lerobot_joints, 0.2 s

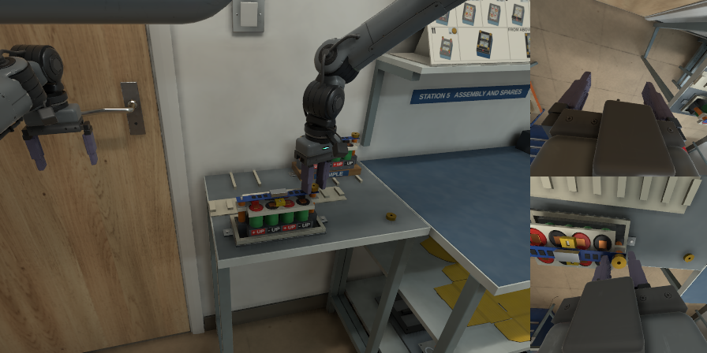R joints 42 78 -89 115 -50 -26 105, 263 -395 114, 0 0 -100, 22 -98 0, 33. L joints 1 -2 -13 106 -5 -107 18, 418 146 174, 0 0 -100, 0 -100 0, 94. Torso joints 583. Base. Camera -325 -77 507, 83 -27 -49, -30 -95 2
{"right_j1.pos": 42.4, "right_j2.pos": 77.7, "right_j3.pos": -89.0, "right_j4.pos": 114.7, "right_j5.pos": -49.7, "right_j6.pos": -26.1, "right_j7.pos": 104.6, "right_grip.pos": 35, "left_j1.pos": 0.6, "left_j2.pos": -1.6, "left_j3.pos": -12.9, "left_j4.pos": 105.9, "left_j5.pos": -4.8, "left_j6.pos": -106.9, "left_j7.pos": 17.5, "left_grip.pos": 100, "t1.pos": 582.9, "forward.pos": 0.0, "left.pos": 0.0, "turn_left.pos": 0.0}

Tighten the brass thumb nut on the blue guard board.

{"right_j1.pos": 46.1, "right_j2.pos": 77.8, "right_j3.pos": -93.0, "right_j4.pos": 115.0, "right_j5.pos": -49.2, "right_j6.pos": -25.7, "right_j7.pos": 76.6, "right_grip.pos": 35, "left_j1.pos": 0.6, "left_j2.pos": -1.6, "left_j3.pos": -12.9, "left_j4.pos": 106.1, "left_j5.pos": -4.8, "left_j6.pos": -107.1, "left_j7.pos": 17.5, "left_grip.pos": 100, "t1.pos": 582.0, "forward.pos": -0.2, "left.pos": -0.2, "turn_left.pos": 0.0}
